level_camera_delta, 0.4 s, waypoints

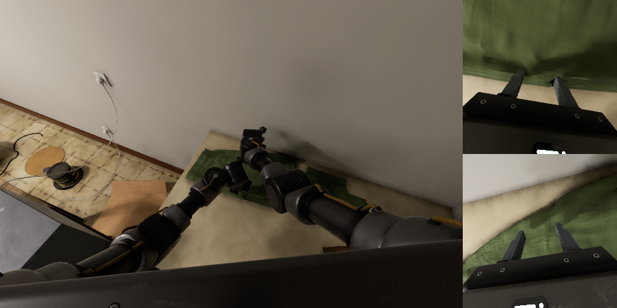R 108 783 545, 12 95 29, 92 0 -38, 61. L 31 782 357, 8 98 19, 92 0 -38, 60. Base. Head -5 55. Camera 1629, 0 82 57, 100 0 0

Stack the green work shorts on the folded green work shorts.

R498521504497500501500 L498521498494500502500
